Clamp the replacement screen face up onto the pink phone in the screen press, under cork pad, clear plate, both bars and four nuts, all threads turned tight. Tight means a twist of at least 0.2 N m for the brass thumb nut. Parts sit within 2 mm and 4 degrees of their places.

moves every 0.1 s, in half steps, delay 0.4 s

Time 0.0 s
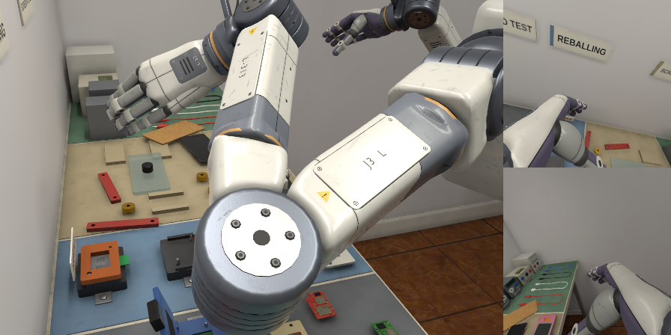C527 R554557531424565504496489599096t515488623i521606624m504606625r487607622l472604602e649585527 L467554411457564564578490562096t515512623i521394624m504394625r487393622l472396602e504558322

hold
R500498500 L500498500
R500490500e500490500 L500490500e500490500
R500478500e500478500 L500478500e500478500
R500466500e502466499 L500466500e500466500
R500458500e500458500 L500458500e500458500
R500450500e496452502 L500450500e498450501
R500444500e493448503 L500444500e496444500
R500448500e495452503 L500448500e498448501
R500452500e498454501 L500452500e500452500
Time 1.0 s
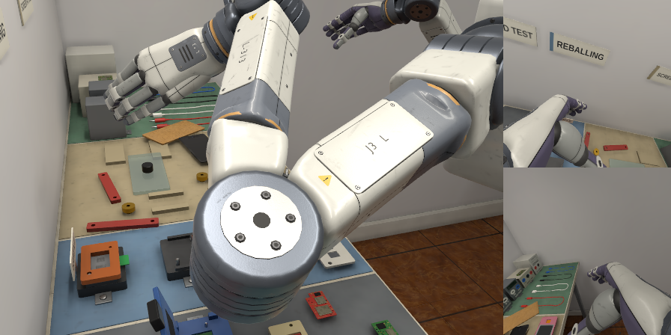C527 R554552531424565504496489599096t515488623i521606624m504606625r487607622l472604602e649581527 L467549411457564564578490562096t515512623i521394624m504394625r487393622l472396602e504555322

R500456500e500456500 L500454500e500456500
R500458500e502456499 L500456500e500458500
R500456500e500456500 L500456500e500456500
R500456500e500456500 L500458500e502456499
R500456500e500456500 L500458500e502456499
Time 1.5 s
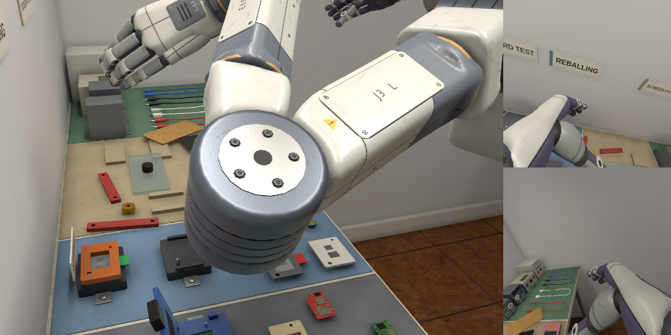C527 R554540531424565504496489599096t515488623i521606624m504606625r487607622l472604602e648569527 L467536411457564564578490562096t515512623i521394624m504394625r487393622l472396602e504542322

R500456500e500456500 L500456500e500456500
R500456500e500456500 L500454500e500456500
R500456500e502456499 L500456500e500458500
R500456500e502456499 L500456500e500456500
R500454500e500454500 L500454500e500454500
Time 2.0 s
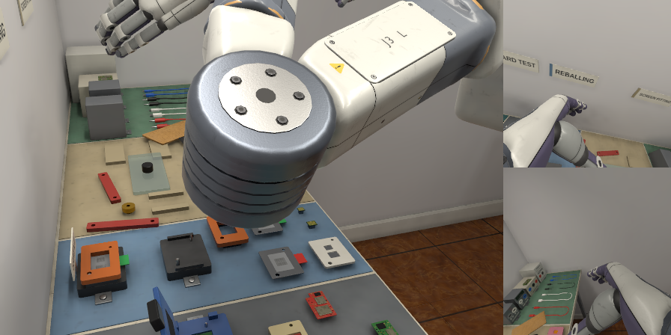C527 R554529531424565504496489599096t515488623i521606624m504606625r487607622l472604602e648559527 L467526411457564564578490562096t515512623i521394624m504394625r487393622l472396602e504531322

R500454500e500454500 L500454500e500454500
R500454500e500454500 L500454500e500454500
R500456500e502454499 L500456500e500456500
R500456500e502456499 L500456500e500456500
R500454500e500454500 L500454500e500456500
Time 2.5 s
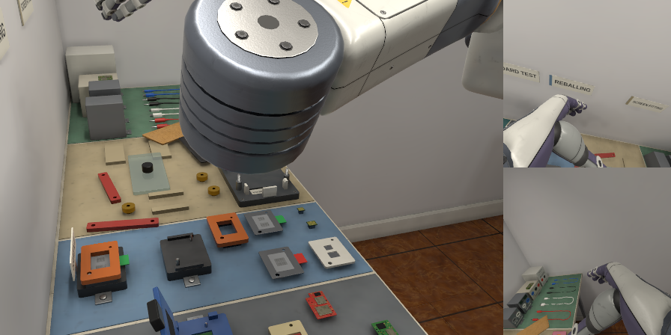C527 R554518531424565504496489599096t515488623i521606624m504606625r487607622l472604602e648548527 L467515411457564564578490562096t515512623i521394624m504394625r487393622l472396602e504520322

R500454500e500454500 L500454500e500454500
R500458500e502456499 L500458500e502458499
R500466500e507460497 L500466500e504464498
R500474500e507470497 L500474500e504474500
Re505484497 L500488500
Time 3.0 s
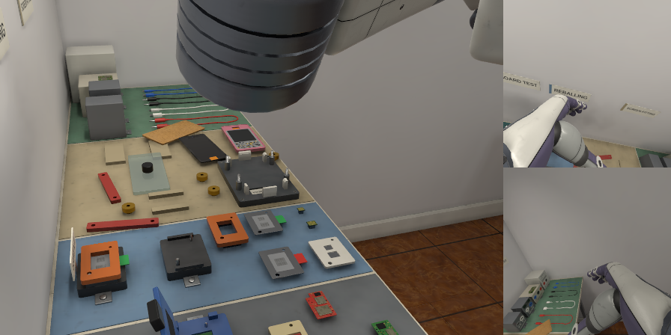C527 R554507531424565504496489599096t515488623i521606624m504606625r487607622l472604602e648537527 L467503411457564564578490562096t515512623i521394624m504394625r487393622l472396602e504510323

hold
hold
hold
hold
hold
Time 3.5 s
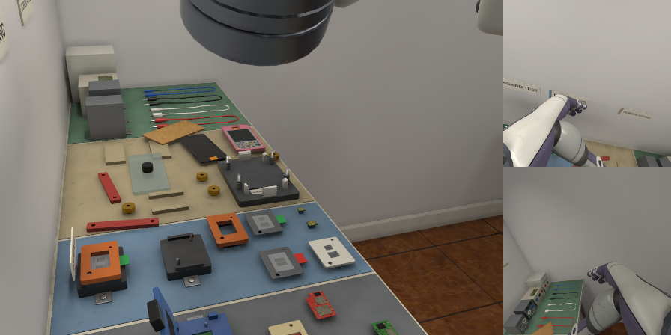C527 R554501531424565504496489599096t515488623i521606624m504606625r487607622l472604602e649528527 L467497411457564564578490562096t515512623i521394624m504394625r487393622l472396602e504502322

R504508498497496499500 L500502500
R509522496494492496500 L497506499
R517546494492484493500 L494516501499498498500
R523566493489478490500 L492522502498498496500
R533582491486474489500 L490530503497498495500
R538592486486472489500 L490536503
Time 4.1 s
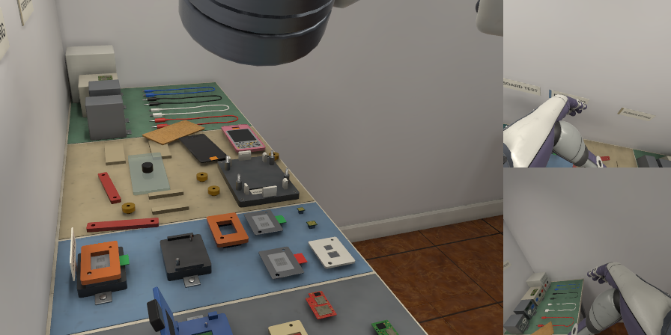C527 R554501531424565504495489599096t515488623i521606624m504606625r487607622l472604602e650529527 L467497411457564564578490562096t515512623i521394624m504394625r487393622l472396602e504502322

R541596480489474487500e607498468 L490546503497498495500
R541598476492474488500 L490552503499498494500
R542596473495478489500 L492554502499498494500
R545600469495478489500 L494558501498498496500e514520493
R546598467499480489500 L498560501498498496500e515518490
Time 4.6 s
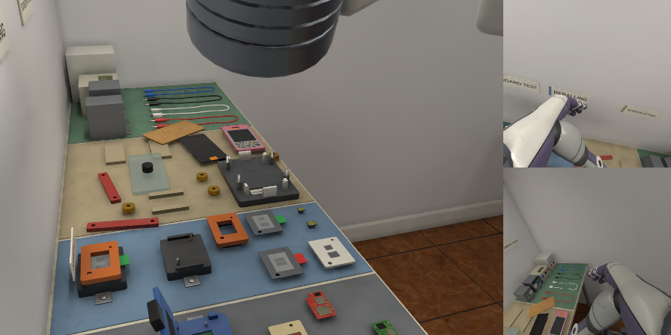C527 R560518528431571484477500597096t515488623i521606624m504606625r487607622l472604602e667532521 L465503411458566563577489563096t515512623i521394624m504394625r487393622l472396602e505504322

R548596466502482490500 L500562500e517518494
R547594464504484489500 L504564500498500496500
R546590462504486489500 L504564498
R547588459506486490500 L504564498497498499500
R548586457509486491500 L504564498e515516495
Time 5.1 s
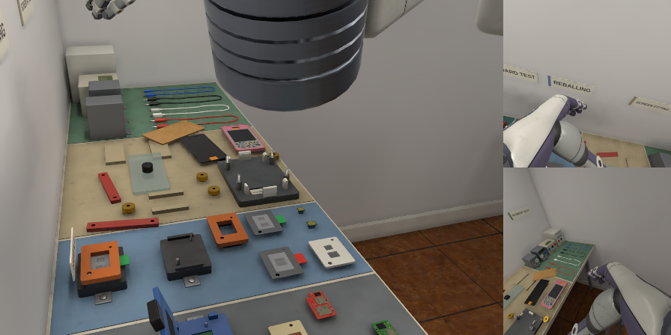C527 R571542521443575468459507591096t515488623i521606624m504606625r487607622l472604602e690528513 L463517412460568562576487564096t515512623i521394624m504394625r487393622l472396602e508509321

R551586453511486490500 L504558498e513510496
R551582453513486489500 L504550498499498498500
R549574454514488491500 L504538498
R543564459514488491500 L502530499
R532546469511492495500 L500522500
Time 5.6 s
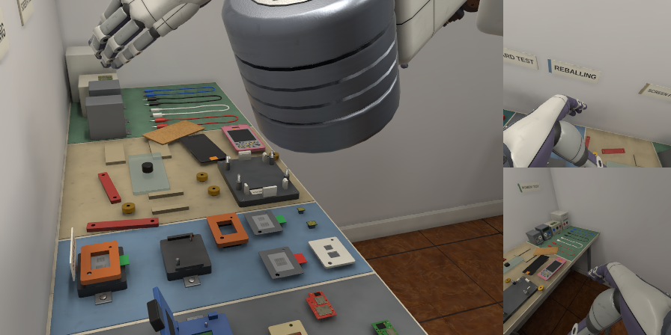C527 R583564511453581465448506585096t515488623i521606624m504606625r487607622l472604602e702524505 L464532411461569560575486565096t515512623i521394624m504394625r487393622l472396602e513515320

R521530479507494497500 L500514500
R511516490504498498500 L500506500498498501500
R505506497 L500502500
hold
hold
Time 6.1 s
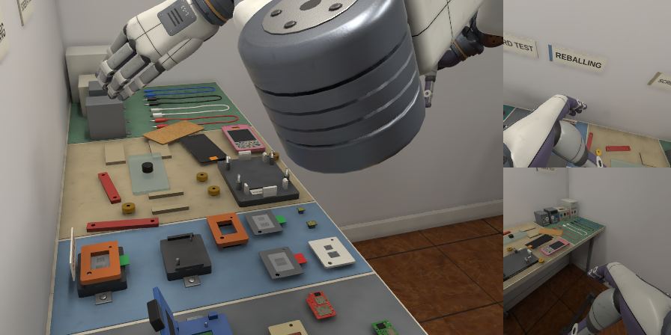C527 R595581501462588470440501580096t515488623i521606624m504606625r487607622l472604602e710524496 L465542411461570560574486565096t515512623i521394624m504394625r487393622l472396602e516518319

hold
B501500502
B503499508
B506496516
B510494526
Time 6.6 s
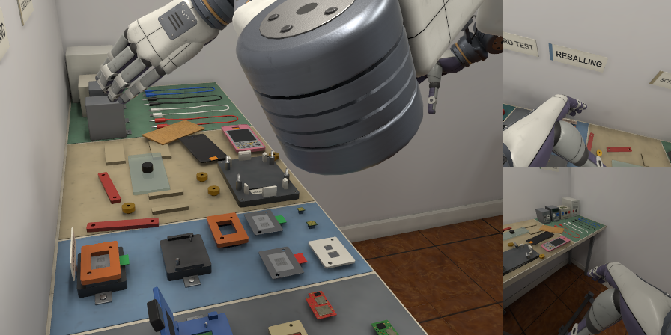C527 R596583500463588471439501580096t515488623i521606624m504606625r487607622l472604602e711524495 L464543411460570559574487566096t515512623i521394624m504394625r487393622l472396602e516519319

B515493535
B518491543
B521488551
B524485558
B527482565
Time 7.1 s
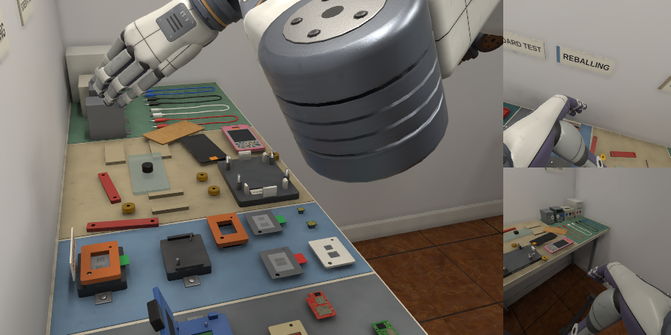C527 R590583502465588469435500576096t515488623i521606624m504606625r487607622l472604602e706524501 L464542406457570557570487570096t515512623i521394624m504394625r487393622l472396602e519519318

B529479571
B530476576
B531472581
B531469583
R500500500 L500500500500500500500 B530466586
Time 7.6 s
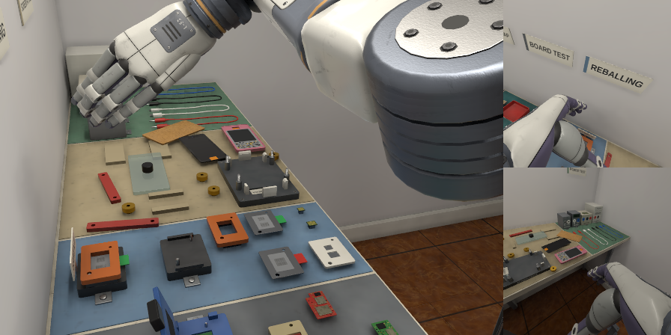C527 R567583507471588463421500562096t515488623i521606624m504606625r487607622l472604602e683524528 L462543388446570547555487583096t515512623i521394624m504394625r487393622l472396602e533519313

B528464586
B527461587
B524460588
B521460586
B518460583
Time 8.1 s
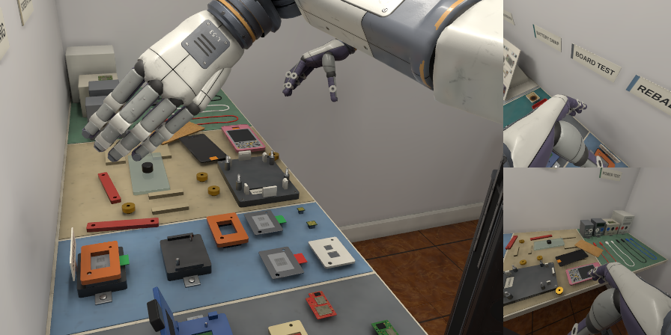C527 R537583511484588456407501536096t515488623i521606624m504606625r487607622l472604602e642524563 L471543367435570530529487595096t515512623i521394624m504394625r487393622l472396602e560518314

B514461579
B510463574
B508467569
B506469564
B504473557
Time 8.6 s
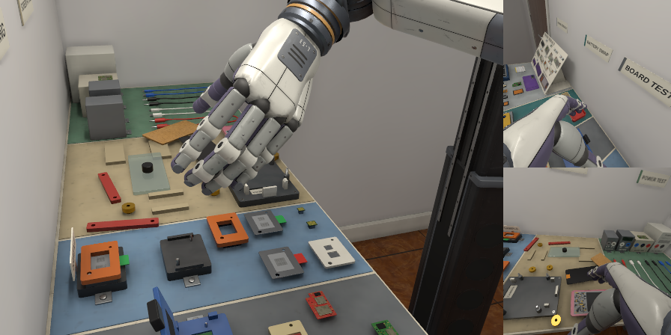C527 R512583509498588453400501506096t515488623i521606624m504606625r487607622l472604602e596524590 L493543352429570509499487599096t515512623i521394624m504394625r487393622l472396602e593518328

B502477548
B501481541
B500485533
B500489524
B500493514
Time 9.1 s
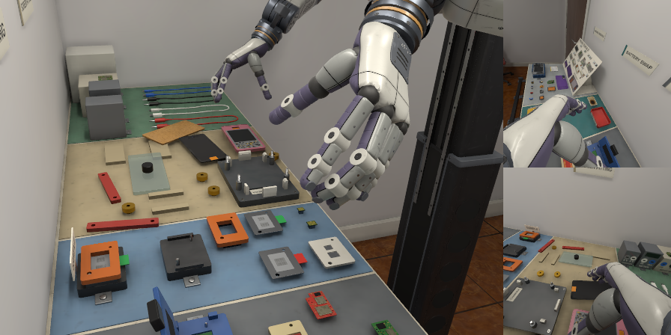C527 R499583504508588454401501483096t515488623i521606624m504606625r487607622l472604602e560524602 L516543346429570492476487596096t515512623i521394624m504394625r487393622l472396602e620519347

hold
hold
hold
hold
hold
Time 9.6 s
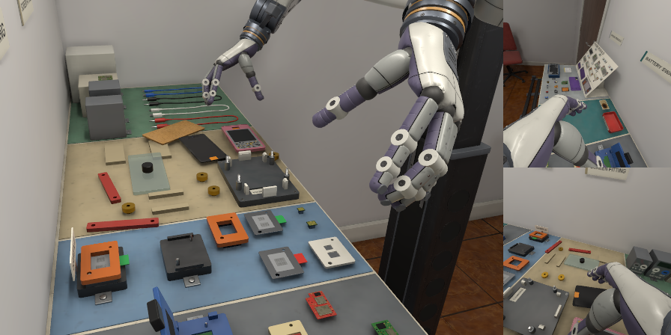C527 R495583501513588455403501474096t515488623i521606624m504606625r487607622l472604602e544524604 L527543345430570486467487594096t515512623i521394624m504394625r487393622l472396602e631519357

hold
hold
Rr500498500
Ri501500500m501500500r500475500l501490505
Ri502500500m502500500r501445484l504460505
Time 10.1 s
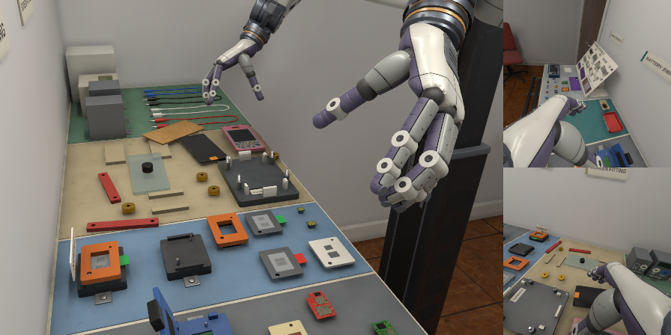C527 R496583501512588455403501475096t515488623i521606624m504606625r487607622l472604602e544524604 L527543345430570486467487594096t515512623i521394624m504394625r487393622l472396602e631519357

Ri502500500r502441459l507438483
Rr502462446l506448457
Rr502488462l503476456
Rl500498474
Rl500501493
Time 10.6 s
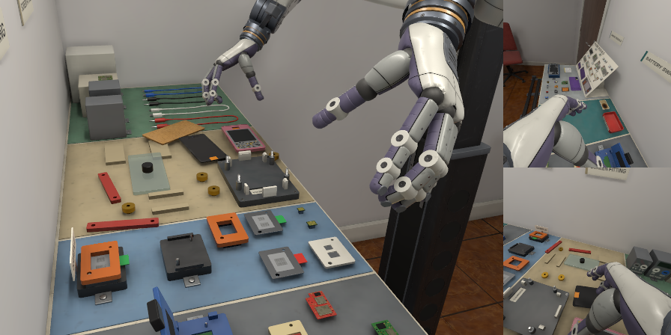C527 R495583501512588455403501475096t515488623i522605624m505606625r488564614l474577610e544524604 L527543345430570486467487594096t515512623i521394624m504394625r487393622l472396602e631519357

R501502502t500504501i501493501m500495500r500500499l500501496
R503508507505500502500
R506520517513498505500t500504501m500495500
R511538532527498509500t500505501i500499500m500499500
R516556548537496513500t500510502i499497501m500497501r500500498l501500499
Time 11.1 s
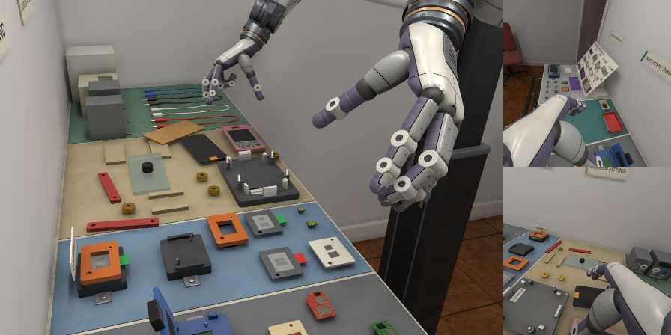C527 R495583501512588455403501475096t515488623i523605624m506606625r490540567l478539562e544524604 L527543345430570486467487594096t515512623i521394624m504394625r487393622l472396602e631519357

R523570556545496516500t500504501i500499500m500498500r500500499l501500500
R523574558548494517500t500499500i500501500
R519568549540496514500t500496499r500500501
R513556536529498510500
R508538521517498507500
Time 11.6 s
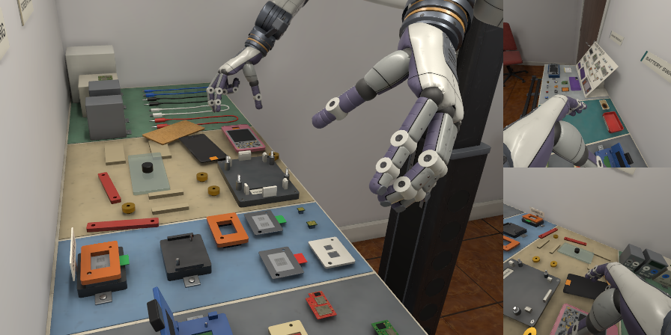C527 R498592508507596473404499473086t515498625i524597626m506600626r490540566l479539559e547525604 L527543345430570486467487594096t515512623i521394624m504394625r487393622l472396602e631519357

R504522509
R501510502503500501500
hold
hold
hold
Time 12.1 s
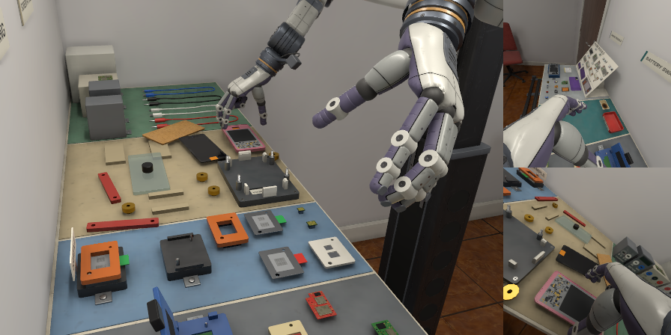C527 R501606519497600499405497469089t515495625i524599626m506599625r490540566l479539559e555531601 L527543345430570486467487594096t515512623i521394624m504394625r487393622l472396602e631519357

hold
R500504500
R498506501
R500510500501500497500
R498510501e490502498
R500512500501500497500
R498512501
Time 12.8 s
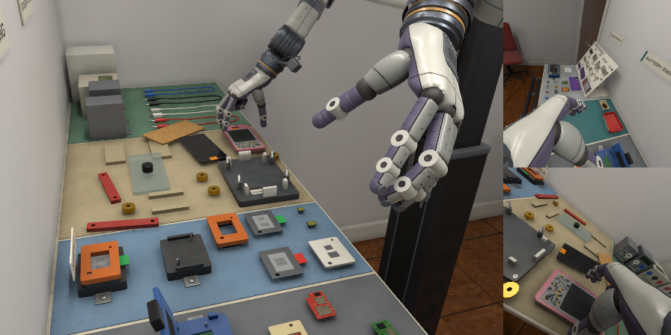C527 R501607519497600499405497470090t515495625i524599626m506599625r490540566l479539560e556532600 L527543345430570486467487594096t515512623i521394624m504394625r487393622l472396602e631519357

R500512500501500497500
R500512500
R500512500
R499510498
R499510498
